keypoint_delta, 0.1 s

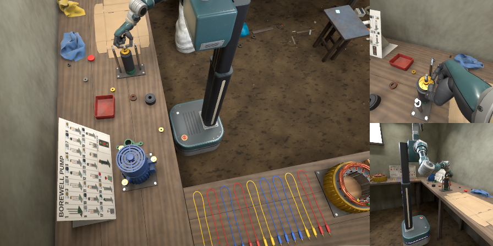R -293 1055 941, 9 86 -50, -99 1 -16, 3, tips 18 33 104, 18 60 106, 6 43 70, -10 41 62, -21 40 57. Base. Camera 2036, 2 90 43, 100 -3 0

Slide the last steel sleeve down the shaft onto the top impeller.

R497495522506499500493499498t500496502i499505502m500500503r500500503l500500503 B500500500
